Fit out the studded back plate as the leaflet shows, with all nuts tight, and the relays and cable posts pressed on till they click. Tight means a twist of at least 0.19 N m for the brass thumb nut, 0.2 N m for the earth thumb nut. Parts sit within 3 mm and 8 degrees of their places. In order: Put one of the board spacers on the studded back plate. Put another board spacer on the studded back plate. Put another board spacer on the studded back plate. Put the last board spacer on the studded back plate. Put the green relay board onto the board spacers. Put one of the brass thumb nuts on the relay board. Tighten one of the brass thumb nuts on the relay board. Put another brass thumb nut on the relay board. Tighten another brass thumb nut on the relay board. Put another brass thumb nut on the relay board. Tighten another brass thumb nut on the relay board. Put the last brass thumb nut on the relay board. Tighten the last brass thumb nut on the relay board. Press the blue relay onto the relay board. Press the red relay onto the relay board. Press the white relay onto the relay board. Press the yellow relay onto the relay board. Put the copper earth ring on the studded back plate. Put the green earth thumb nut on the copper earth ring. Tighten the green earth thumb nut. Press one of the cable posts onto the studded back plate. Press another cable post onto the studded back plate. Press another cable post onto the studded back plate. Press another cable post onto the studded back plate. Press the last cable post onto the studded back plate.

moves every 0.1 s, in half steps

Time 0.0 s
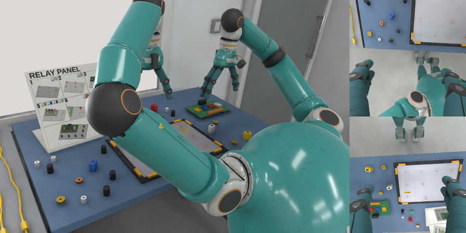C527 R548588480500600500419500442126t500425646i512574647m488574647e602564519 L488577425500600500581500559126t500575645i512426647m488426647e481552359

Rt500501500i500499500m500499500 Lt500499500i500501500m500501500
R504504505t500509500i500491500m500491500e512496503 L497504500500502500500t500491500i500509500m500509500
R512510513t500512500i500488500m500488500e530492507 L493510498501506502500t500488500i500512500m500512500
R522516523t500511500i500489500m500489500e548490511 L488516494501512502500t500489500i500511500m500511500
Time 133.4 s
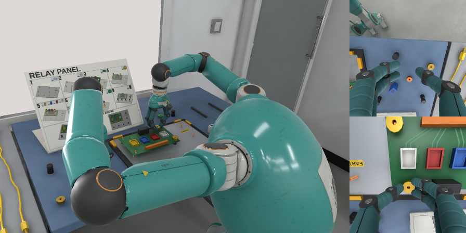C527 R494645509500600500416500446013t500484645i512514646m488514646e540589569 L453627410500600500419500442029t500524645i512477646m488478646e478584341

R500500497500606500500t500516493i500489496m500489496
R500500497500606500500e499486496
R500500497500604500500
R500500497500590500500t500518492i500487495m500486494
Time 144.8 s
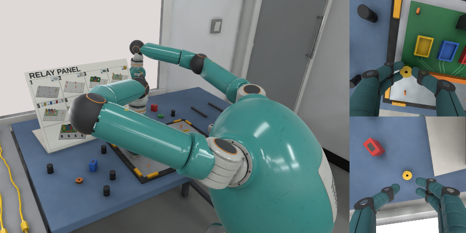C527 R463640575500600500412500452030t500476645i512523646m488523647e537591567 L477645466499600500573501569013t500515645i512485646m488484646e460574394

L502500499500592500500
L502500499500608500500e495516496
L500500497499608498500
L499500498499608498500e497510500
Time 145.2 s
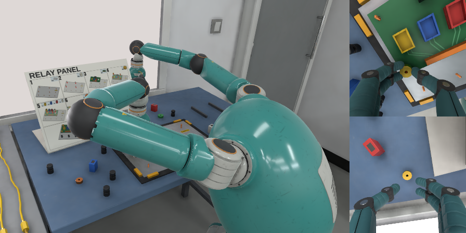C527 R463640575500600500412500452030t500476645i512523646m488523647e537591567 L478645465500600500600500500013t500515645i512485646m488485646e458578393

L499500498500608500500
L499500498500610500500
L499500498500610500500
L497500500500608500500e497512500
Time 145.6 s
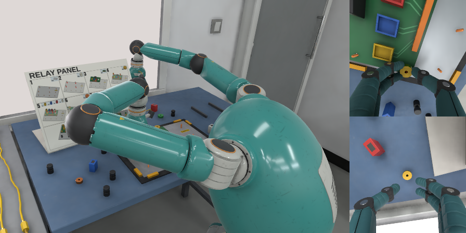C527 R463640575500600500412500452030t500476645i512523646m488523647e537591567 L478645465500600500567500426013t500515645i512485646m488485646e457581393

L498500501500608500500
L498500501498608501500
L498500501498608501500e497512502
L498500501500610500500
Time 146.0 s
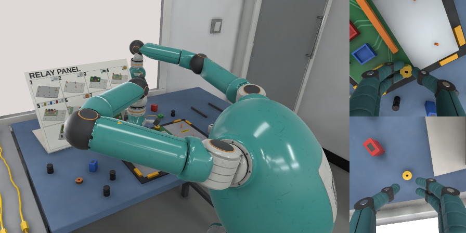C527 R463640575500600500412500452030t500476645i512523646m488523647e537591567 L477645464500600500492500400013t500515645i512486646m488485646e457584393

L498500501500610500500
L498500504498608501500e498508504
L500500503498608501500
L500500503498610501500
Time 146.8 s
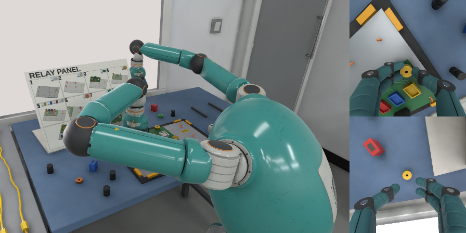C527 R463640575500600500412500452030t500476645i512523646m488523647e537591567 L476645465500600500401500517013t500515645i512485646m488485646e456589393

L502500503498608501500
L502500503500608500500e498506501
L502500503500610500500
L504500502501610502500
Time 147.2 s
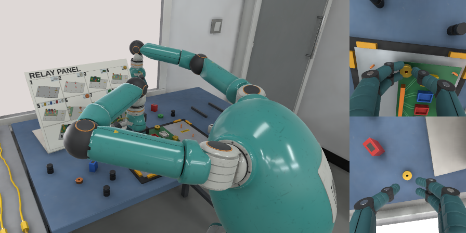C527 R463640575501600500412500452030t500476645i512523646m488523647e537591567 L477645466500600500446500584013t500515645i512485646m488485646e455592394

L503500500501602502500
L501500502500562500500
L501500502498522501500
hold
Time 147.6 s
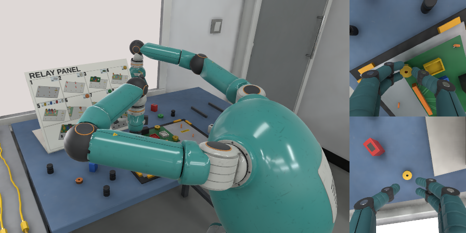C527 R463640575500600500412500452030t500476645i512523646m488523647e537591567 L477645466500600500491500600013t500515645i512485646m488485646e455594395

hold
Lt500489496i500509497m500510497
L500498500t500501500i500501500m500501500
L500496500t500502500i500499500m500499500e501490494
L500496500502492499500t500502500i500497500m500497500
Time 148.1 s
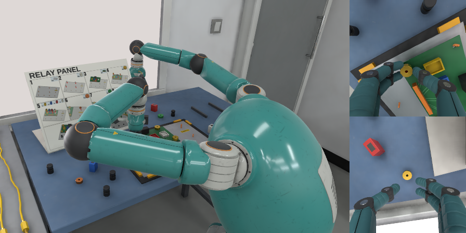C527 R463640575500600500412500452030t500476645i512523646m488523647e537591567 L477644466500600500491500600017t500517645i512483647m488483647e455593395

L500496500502454499500t500503499i500497499m500496499
L499498498500412500500
L499498498500394500500i500498500
L499498498500392500500t500501500e502484496
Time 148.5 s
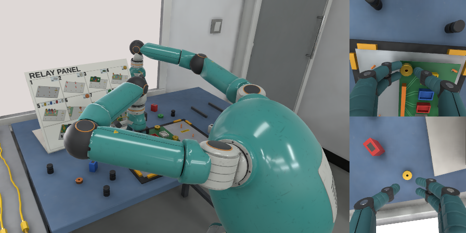C527 R463640575500600500412500452030t500476645i512523646m488523647e537591567 L477644466500600500441500580022t500520644i512481646m488480646e455592394

L499496498500390500500t500501501m500500501
L499496498502390499500t500502501i500499500m500500501
L499498498502390499500i500499500m500499501e502486496
L500498497500390500500
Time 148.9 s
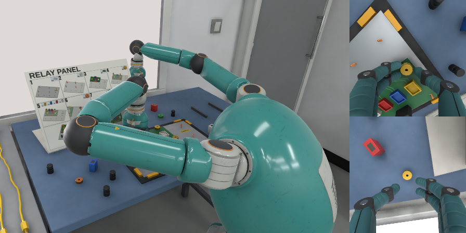C527 R463640575500600500412500452030t500476645i512523646m488523647e537591567 L476643465500600500400500499025t500522645i512480646m488479647e456588393

L502500499500392500500
L502502499502390499500e503488498
L500500497502390499500
L503498498500390500500e504482499
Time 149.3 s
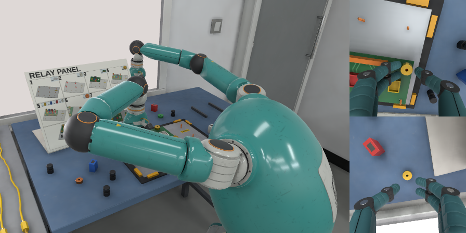C527 R463640575500600500412500452030t500476645i512523646m488523647e537591567 L477643465500600500433500426025t500522645i512479646m488479647e456586393

L504500499500390500500
L503500500502392499500
L500500500502392499500e504484495
L500500500502390499500
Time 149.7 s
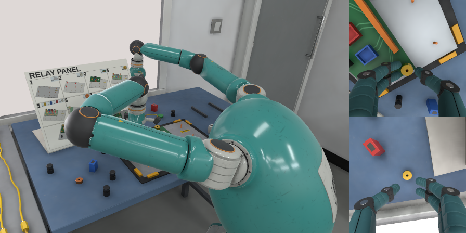C527 R463640575500600500412500452030t500476645i512523646m488523647e537591567 L477643465500600500499500400025t500522645i512479646m488479647e457582393

L503500500500390500500
L503500500500390500500e505482504
L501500502502390499500
L500500503502392499500
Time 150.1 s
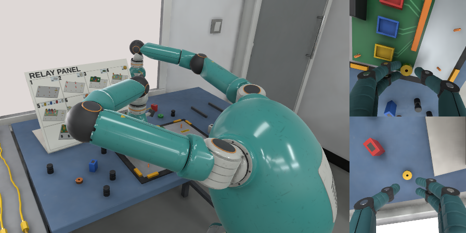C527 R463640575500600500412500452030t500476645i512523646m488523647e537591567 L478643465500600500580500440025t500522645i512479646m488479647e458579393

L500502503502392499500e505486504
L501502502500390500500
L501502502500390500500
L500502503502390499500t500496500i500504500m500504500e506484505
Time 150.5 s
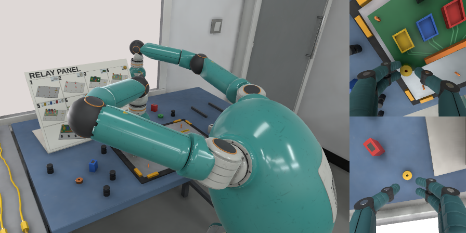C527 R463640575500600500412500452030t500476645i512523646m488523647e537591567 L478644465500600500598500519025t500522645i512479646m488479647e459576394

L498502501502390499500m500505500
L498502501500398500500t500495500i500504500m500505500
L500504500500436500500t500495500i500504500m500501500
L501504502t500495500i500504500
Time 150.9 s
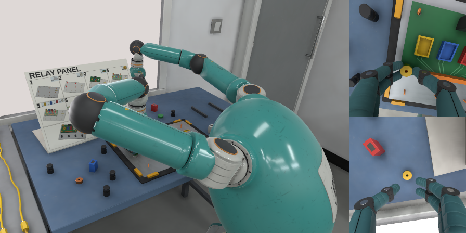C527 R463640575500600500412500452030t500476645i512523646m488523647e537591567 L477644466500600500571500570017t500517645i512483646m488482647e460573394

Lt500497499i500502500m500504499
L500502500500500500500t500489495i500509497m500512496
Lt500481490i500516493m500519492
L500502500t500480490i500517493
L500502500500508500500t500486493i500512495m500513495
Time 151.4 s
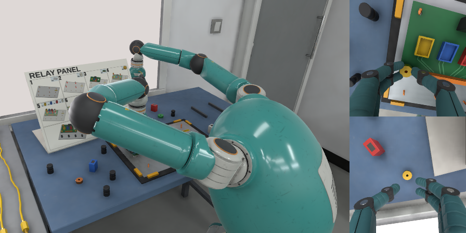C527 R463640575500600500412500452030t500476645i512523646m488523647e537591567 L477645466500600500571500570013t500514645i512485646m488484646e460574394

L500500500500546500500e500500500
L502500499500588500500t500485493m500513495
L502500499500606500500t500483493i500513495m500514495
L500500500500610500500t500482491i500514494m500515494
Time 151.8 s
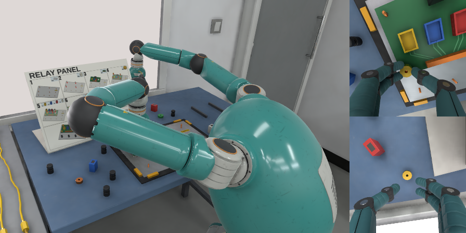C527 R463640575500600500412500452030t500476645i512523646m488523647e537591567 L478645465500600500599500513013t500515645i512485646m488484646e459576394

L499500498498610501500t500480490i500516493m500517493e495514496
L499500498498608501500t500479489m500518493
L498500501500608500500i500516493
L498500501500610500500e496512498
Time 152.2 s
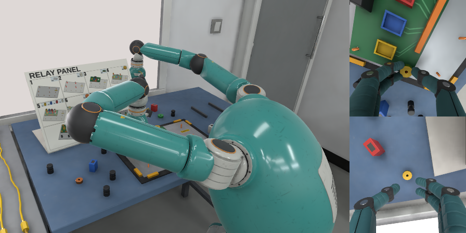C527 R463640575500600500412500452030t500476645i512523646m488523647e537591567 L478645465500600500577500436013t500515644i512486645m488485646e458580393

L498500501500610500500
L497500502500608500500
L497500502500608500500e496514498
L497500502500610500500
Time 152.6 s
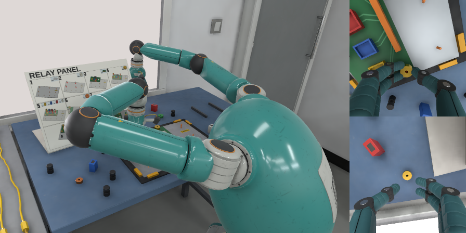C527 R463640575500600500412500452030t500476645i512523646m488523647e537591567 L477645465500600500504500400013t500515644i512486645m488485646e457582393

L498500504500610500500e497512502
L498500504500610500500
L498500504500610503500
L499500506500610503500e497510502
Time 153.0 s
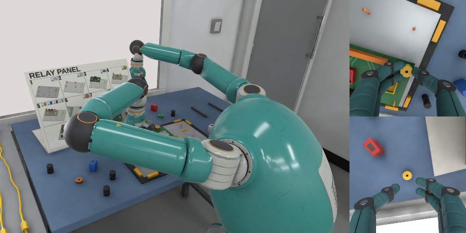C527 R463640575500600500412500452030t500476645i512523646m488523647e537591567 L477645465500600500429500430013t500515644i512486645m488485646e456586393

L501500504500610500500
L501500504500608500500
L501498504500608500500e500506507
L501498504498610501500
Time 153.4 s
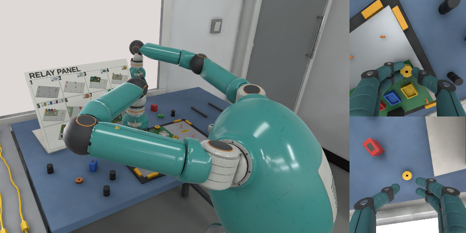C527 R463641575501600500412500452030t500476645i512523646m488523647e537591567 L476645465500600500400500504013t500515644i512486645m488485646e456588393

L501498504498610501500
L502500503500610500500
L502500503500610500500e499508506
L502498503500610500500
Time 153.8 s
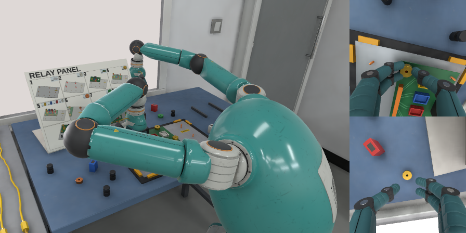C527 R463640575500600500412500452030t500476645i512523646m488523647e537591567 L477645466500600500436500577013t500515644i512486645m488485646e455591394

L502498503500610500500
L504498502500602500500t500483492i500512495m500513495
L503498500501564502500t500494498i500504499m500504499e501502504
Lt500501500i500499500m500499500
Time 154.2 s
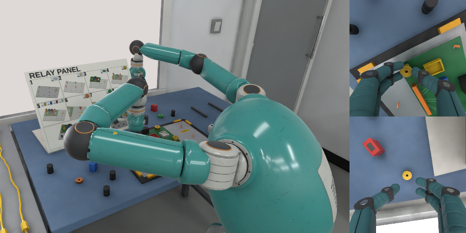C527 R463640575501600500412500452030t500476645i512523646m488523647e537591567 L477645466500600500490500600014t500515645i512485646m488484646e455593395

L501496502t500502500i500498500m500498500
L501496502500492500500t500503500i500497500m500497500
L500496500500454500500
L499498498500412500500t500502500
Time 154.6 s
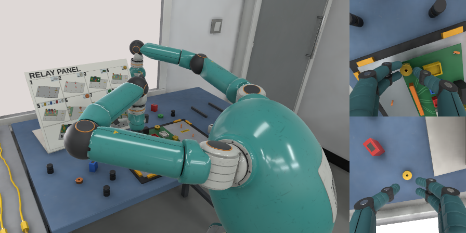C527 R463640575500600500412500452030t500476645i512523646m488523647e537591567 L477644466500600500476500597020t500518645i512481646m488481647e455592395

L499498498500394500500i500500499e503484500
L499498498500392500500
L499498498502392499500m500499500
L499498498502390499500t500502501i500499501e502486496
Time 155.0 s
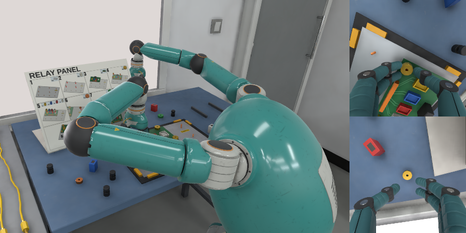C527 R463640575500600500412500452030t500476645i512523646m488523647e537591567 L477644465500600500408500540021t500519645i512481645m488480647e456590394

L499496498502390499500t500502500
L500498500500390500500i500499501m500499500e504480499
L502500499500390500500t500501500i500499500
L500498497502390499500i500499500
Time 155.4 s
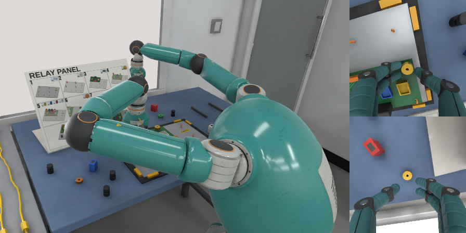C527 R463641575501600500412500452030t500476645i512523646m488523647e537591567 L477643465499600500405499468024t500521645i512480646m488480647e456586394

L500500497502392499500t500501501
L502500499502390499500e504484499
L503500500500390500500
L502500499500390500500
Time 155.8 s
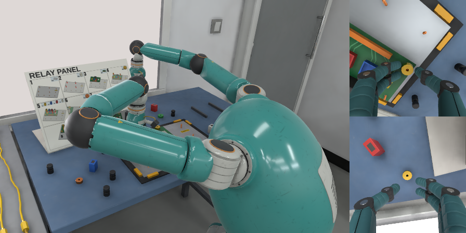C527 R463640575500600500412500452030t500476645i512523646m488523647e537591567 L477643465499600500470500405026t500522646i512479646m488479647e457583393

L501500502502392499500e504484499
L502500499502390499500
L502500499502390499500
L501500502502392499500e506482501
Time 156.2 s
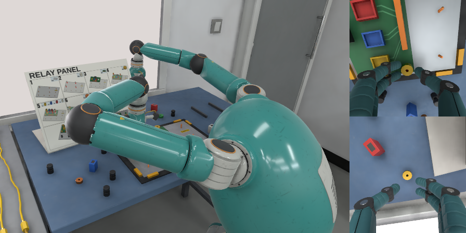C527 R463640575500600500412500452030t500476645i512523646m488523647e537591567 L477643465500600500540500409026t500522646i512479646m488479647e458580393

L501500502500390500500
L501500502500390500500
L501502502502392499500
L500502503502392499500e506482501
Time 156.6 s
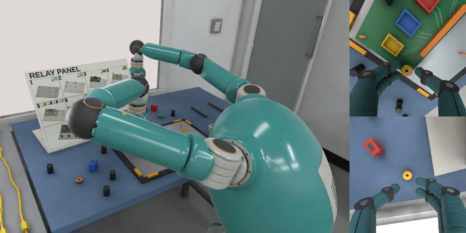C527 R463640575500600500412500452030t500476645i512523646m488523647e537591567 L478644465500600500598500478026t500522646i512479646m488479647e459577393

L500504500502390499500
L501502502500390500500t500495500i500503500m500504500
L498502501500390500500t500494500i500504500m500505500
L498502501500398500500t500494500i500504500m500505500e507482502
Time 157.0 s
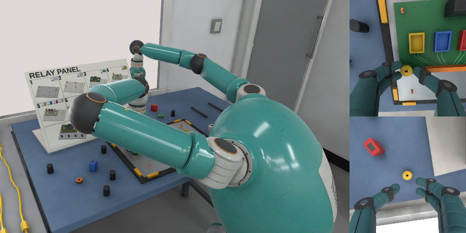C527 R463640575500600500412500452030t500476645i512523646m488523647e537591567 L477644466500600500582500557019t500518646i512482646m488482647e460574394

L500504500500438500500t500494500i500504501m500501500
L501504502500478500500t500500499i500504500
Lt500495498i500502499m500505498
Lt500487494i500509496m500512496
